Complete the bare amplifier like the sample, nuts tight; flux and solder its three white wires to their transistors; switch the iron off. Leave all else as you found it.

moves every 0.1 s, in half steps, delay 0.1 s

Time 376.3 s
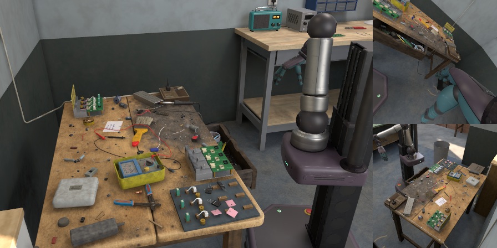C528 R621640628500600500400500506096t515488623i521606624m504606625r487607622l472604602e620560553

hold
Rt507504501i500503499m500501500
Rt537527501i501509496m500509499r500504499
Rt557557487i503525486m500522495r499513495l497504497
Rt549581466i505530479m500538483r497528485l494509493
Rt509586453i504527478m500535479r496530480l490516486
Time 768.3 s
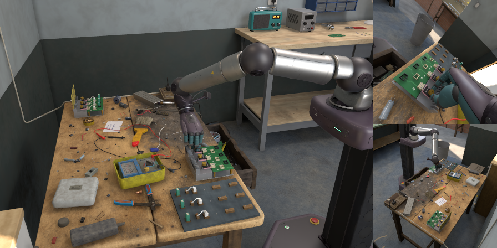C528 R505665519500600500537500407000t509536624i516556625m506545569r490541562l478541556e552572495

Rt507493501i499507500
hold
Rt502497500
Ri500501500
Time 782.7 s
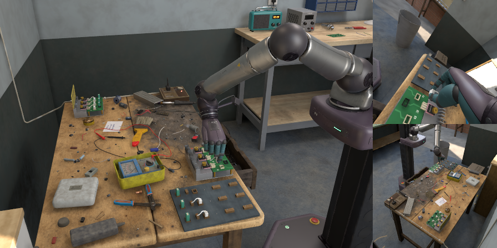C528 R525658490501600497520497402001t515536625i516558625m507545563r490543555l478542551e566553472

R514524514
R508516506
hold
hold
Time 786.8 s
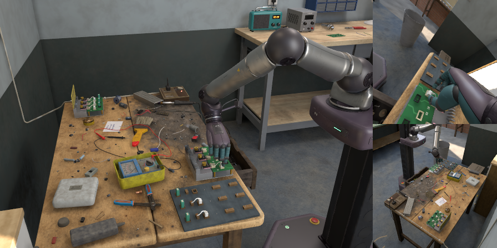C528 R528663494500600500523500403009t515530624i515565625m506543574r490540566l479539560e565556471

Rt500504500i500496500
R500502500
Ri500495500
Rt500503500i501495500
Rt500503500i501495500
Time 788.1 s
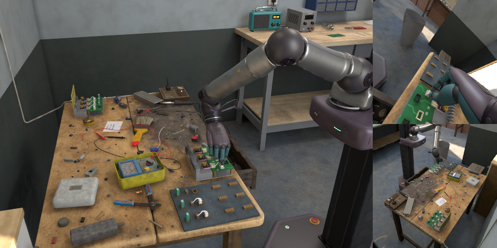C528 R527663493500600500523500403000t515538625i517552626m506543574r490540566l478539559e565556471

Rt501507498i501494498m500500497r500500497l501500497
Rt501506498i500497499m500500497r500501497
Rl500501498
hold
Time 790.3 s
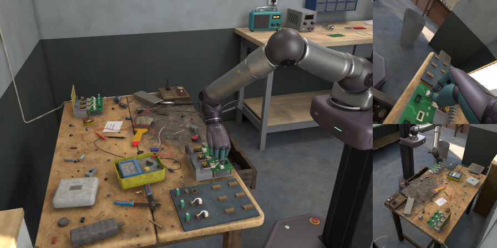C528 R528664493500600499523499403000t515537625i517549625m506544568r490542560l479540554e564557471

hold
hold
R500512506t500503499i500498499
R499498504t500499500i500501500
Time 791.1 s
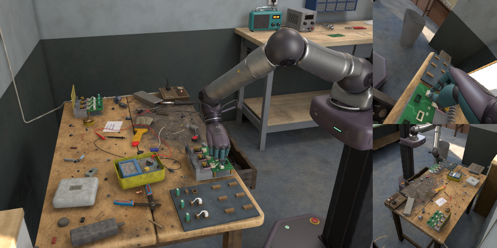C528 R528664493501600500523500403000t514534624i517552626m506544568r490542560l479540554e565557471

R502498501t500496500i498517497m500499505r500499504l501498503
Rt500502500i499508499m500500502r500499503l501499503
Ri500499501m500500502
Ri500496501m500500502r500500502
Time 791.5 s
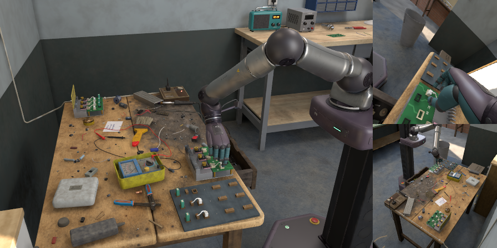C528 R527664494500600500523500403014t515528624i515569624m506543572r490540564l479538557e565557472

Rl500500501
Ri500498500
Rl500500501
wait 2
R502498501t500499500i500501500
R501492498
R500484494
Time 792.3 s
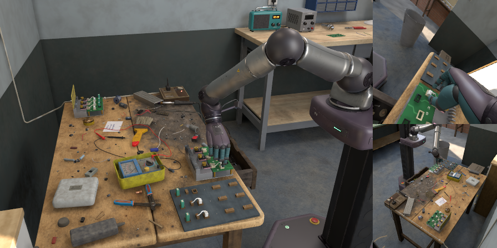C528 R527664494500600500523500403010t515529625i515565625m506543574r490540566l479539559e565556471

R495474488
R485466471
R473460451
R459460425500498500500
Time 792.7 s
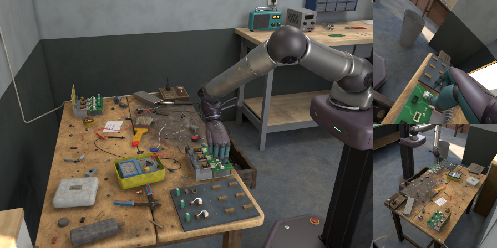C528 R526660491500600500523500403011t515529625i515566625m506543574r490540566l479539559e567554470

R448466403
R437476386500496500500
R432488376
R433502375
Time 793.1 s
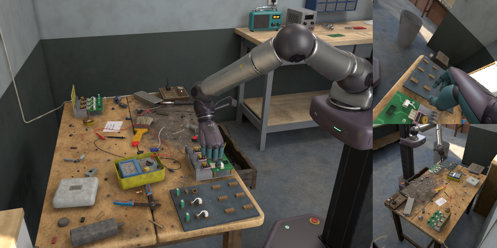C528 R519655479501600500524500403011t515528625i515566625m506543574r490540566l479539559e569553467

R435514379499498502500
R443526394499498502500
R452534412
R467538437
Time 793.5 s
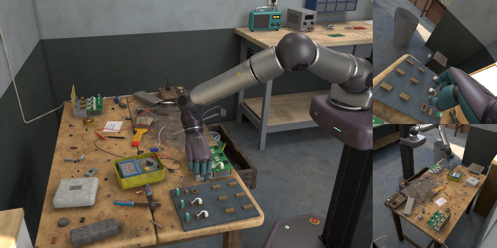C528 R509656460501600500525500403011t515529625i515566625m506543574r490540566l479539559e569559463

R478538461
R490532481
R497524492
hold
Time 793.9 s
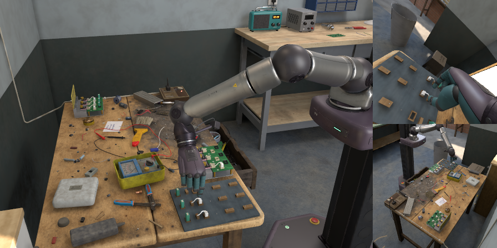C528 R504662451501600500526500403011t515529625i515566625m506543574r490540566l479539559e567566462

hold
hold
R502500504
hold
hold
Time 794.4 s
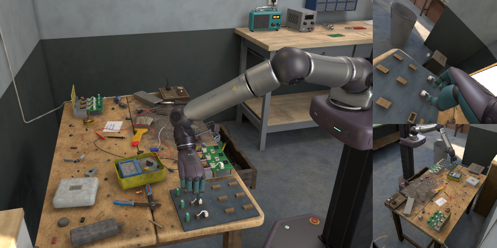C528 R504664451500600500526500403011t515529625i515566625m506543574r490540566l479539559e567567462

hold
hold
hold
R502498504
hold
hold
hold
hold
R502498501
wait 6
R505504504
R507510504
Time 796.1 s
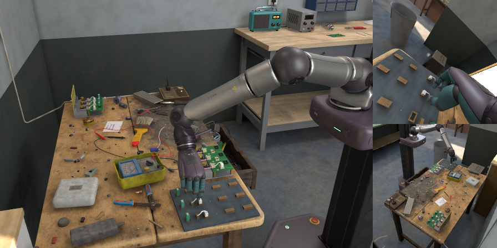C528 R504664451500600500526500403011t515529625i515566625m506543574r490540566l479539559e567567462

R515522505
R517530504500502500500
R516534506
R512532505
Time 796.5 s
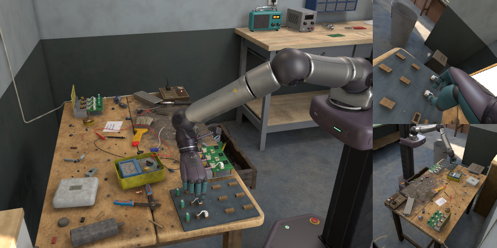C528 R506668452500600500525500403011t515529625i515566625m506543574r490540566l479539559e567568461

R507524504
R505516504
R503508503
hold
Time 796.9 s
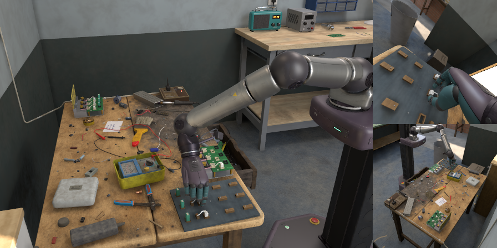C528 R507672452500600500525500403011t515529625i515566625m506543574r490540566l479539559e566569461

hold
hold
Rt500506500i500495500
hold
Rt500506500i500494500
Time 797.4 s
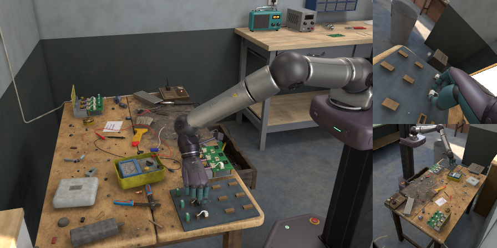C528 R507672452500600500525500403007t515531625i515563626m506543574r490540566l479539559e566570461

Rt501505500i501494500
Rt501500500i501494500
Rt500502499i500498499
Rt501507498i501495498m500500499r500500499l500501500
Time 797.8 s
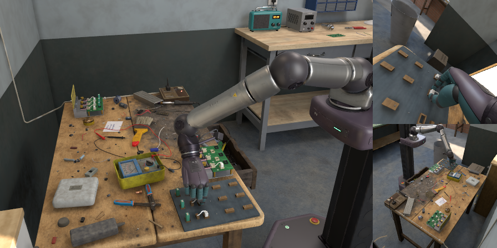C528 R507672452500600500525500403002t515533625i516558626m506543574r490540566l479539559e566570461

Rt501512496i501492497m500500497r500500497l500501498
Rt501512497i502490497l501500497
Rm500500497r500500497l501500497
Rm500500497r500500497l501501498
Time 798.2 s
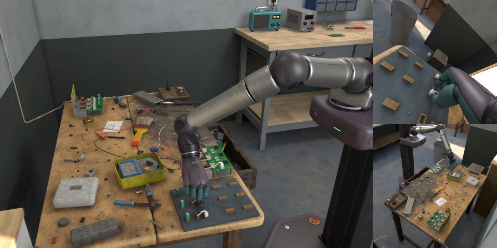C528 R507672452500600500525500403000t515535625i516558626m506544571r491540563l479539557e566570461

Rm500500497l500500498
Rm500500497r499500497l500500498
hold
Rm500500497r500501497l500501498
hold
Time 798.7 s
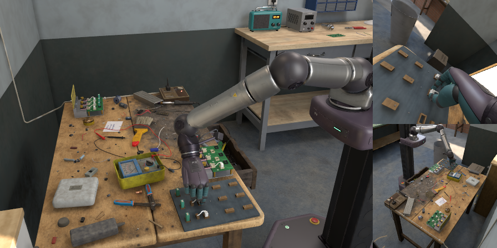C528 R507672452500600500525500403000t515535625i517558626m507544567r490540559l479540554e566570461

R502496501m500500497r500501498l500501498
R502490501
R502474501
R502458504m500501498r500501499l500501499
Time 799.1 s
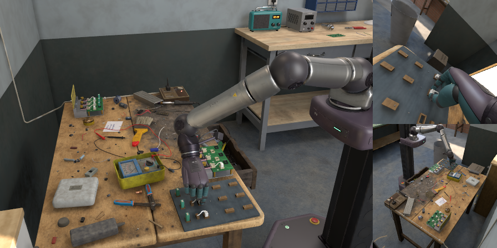C528 R507672452500600500525500403000t515535625i517558626m507544564r490541557l478541552e566569461

R505440515
R510428532500502500500
R519426558e515448507
R526430583500504500500
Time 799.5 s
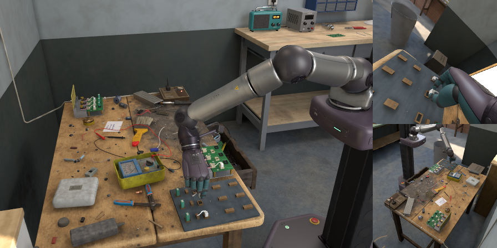C528 R508663454500600500525500403001t515536625i517558626m507545563r490542556l478542551e569562461

R536444609
R541460627498504499500
R547476640498504499500
R547490645498504499500
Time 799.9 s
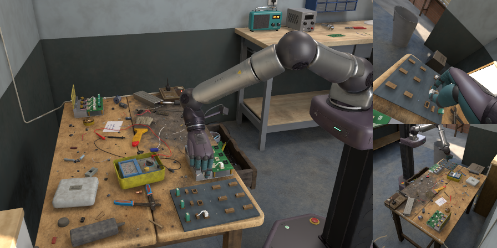C528 R512655468500600500523500403001t515536625i517558626m507545563r490542556l478542551e569556464

R547502645498504499500
R547514642498504499500
R544524630500504500500
R539534612500504500500
